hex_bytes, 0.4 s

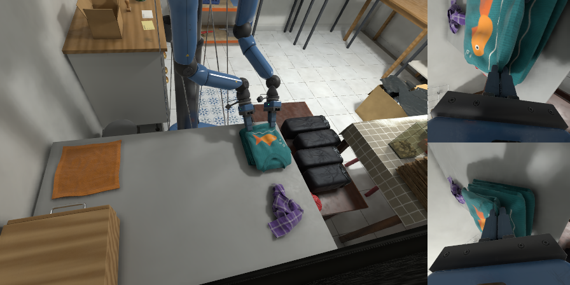R 269 834 710, 26 67 -69, -16 74 66, 7. L 396 833 745, 6 66 -75, -25 73 63, 7. Base. Camera 900, 8 81 59, 99 -10 0

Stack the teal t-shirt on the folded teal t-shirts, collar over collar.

7F68867B08777F8801F317FF8877B885F7F87F9EF0800800800
